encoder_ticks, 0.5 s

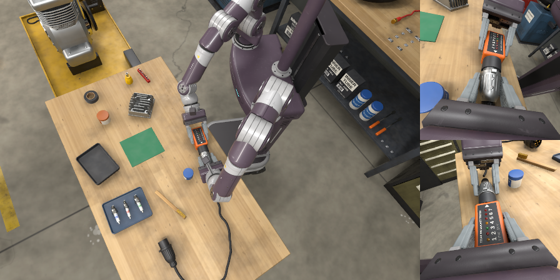R joints -37 18 81 46 -91 -46 -135, 340 227 27, -13 81 -57, 99 16 1, 56. L joints 50 38 36 83 -145 -71 -156, 325 321 27, 5 -79 -61, -99 -14 10, 44. Torso joints 719. Base. Camera 465 681 1060, -15 -39 -91, -98 18 9
1625,2248,2968,2569,1007,1523,512,56,2622,2478,2457,2992,400,1243,269,44,719,0,0,2048

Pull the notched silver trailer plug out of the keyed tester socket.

1629,2243,2973,2572,1014,1527,510,46,2635,2469,2460,3001,407,1254,274,34,718,0,0,2048
